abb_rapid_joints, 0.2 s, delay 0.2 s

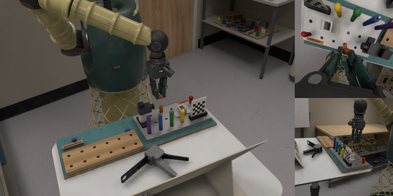R joints 137 8 60 105 -45 -65 60, 593 151 126, -1 -1 -100, 22 -97 0, 18. Torso joints 565. Camera 1524 -30 785, -80 11 -59, 18 98 -6
MoveAbsJ [136.7,8.5,60.0,104.8,-45.5,-65.2,60.1], vmax, fine, tool0;
g_MoveTo 18.2;
Set_torso [565.3];

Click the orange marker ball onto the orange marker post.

MoveAbsJ [135.5,7.8,59.0,105.9,-46.9,-62.6,61.2], vmax, fine, tool0;
g_MoveTo 8.5;
